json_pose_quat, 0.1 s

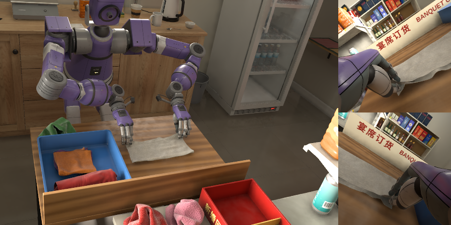R 510 38 24, 42 5 -91, 91 -1 42, 3, tips 14 38 124, 21 55 127, 4 58 125, -13 57 122. L 510 282 24, 42 -6 -90, -91 1 -42, 3, tips 16 -39 124, 21 -57 126, 4 -56 125, -13 -59 122. Base. Camera 1634 -404 927, -75 41 -52, 39 91 16
{"right": {"position": [0.510, 0.038, 0.024], "rotation": [0.136, 0.690, 0.691, 0.170], "gripper": 0.003, "thumb": [0.014, 0.038, 0.124], "index": [0.021, 0.055, 0.127], "middle": [0.004, 0.058, 0.125], "ring": [-0.013, 0.057, 0.122]}, "left": {"position": [0.510, 0.282, 0.024], "rotation": [0.134, -0.683, 0.697, -0.173], "gripper": 0.003, "thumb": [0.016, -0.039, 0.124], "index": [0.021, -0.057, 0.126], "middle": [0.004, -0.056, 0.125], "ring": [-0.013, -0.059, 0.122]}, "base": [0.000, 0.000, 0.000]}

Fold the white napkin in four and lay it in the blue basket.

{"right": {"gripper": 0.024, "thumb": [0.015, 0.027, 0.125], "index": [0.021, 0.067, 0.125], "middle": [0.004, 0.066, 0.126], "ring": [-0.013, 0.066, 0.122]}, "left": {"gripper": 0.024, "thumb": [0.015, -0.027, 0.124], "index": [0.021, -0.066, 0.125], "middle": [0.004, -0.066, 0.125], "ring": [-0.012, -0.066, 0.121]}}
